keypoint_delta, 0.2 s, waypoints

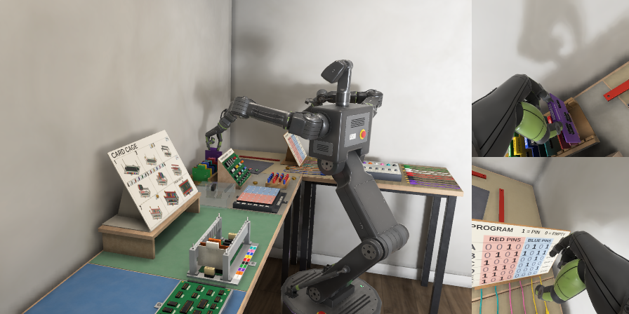R 443 473 2513, 1 100 -2, -58 2 81, 38, tips 15 10 124, 15 83 125, 7 44 74, -10 40 66, -21 39 60. L -116 546 2210, -1 100 1, 95 1 -30, 20, tips 15 -21 124, 16 -70 125, 6 -44 65, -10 -41 58, -21 -40 53. Base. Camera 702, 0 26 97, 100 -2 0

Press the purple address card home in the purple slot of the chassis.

R500500500503500496498500503t500499500i500500500m500500500r500500499l500500500 L504440495486500503514500495t504463486i505536485m500500498r500500498l500500499 B500500500
